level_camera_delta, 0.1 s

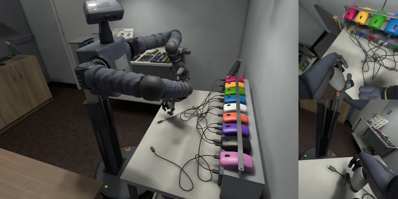R 52 625 880, -14 99 -4, -50 -4 86, 9, tips 17 30 106, 18 64 108, 7 43 74, -10 40 66, -21 40 59. L 155 491 974, -16 89 -43, -72 -40 -56, 10, tips 17 -30 107, 18 -65 108, 6 -44 74, -10 -40 66, -21 -39 59. Base. Camera 672, -4 51 86, 100 8 0

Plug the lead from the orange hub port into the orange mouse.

R495505496500502500501t500499501i500500500m500500500r500500499l500500500 L500500500500500500501t500501500i500500500m500500500r500500500l500500499 B500500500
